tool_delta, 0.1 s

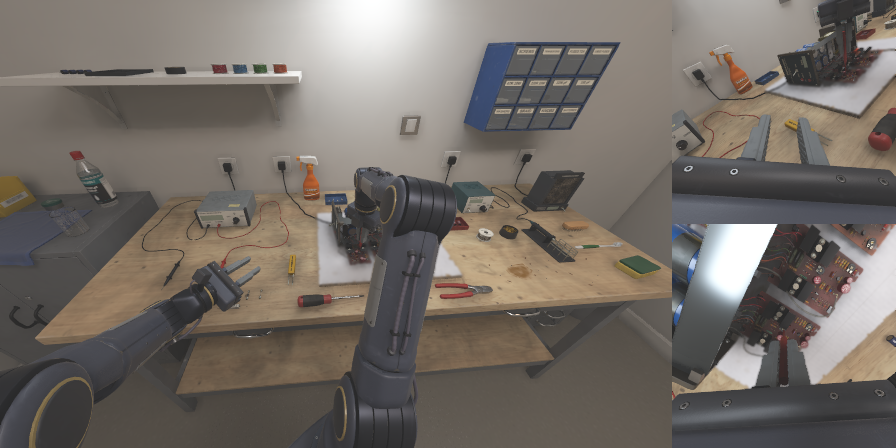R 88 512 609, -2 100 6, 71 6 -70, 7. L -234 475 444, 52 17 84, 73 43 -53, 30. Camera 615, 0 60 80, 100 0 0

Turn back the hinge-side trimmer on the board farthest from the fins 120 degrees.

R500502502498500500493 L500500500500500500500
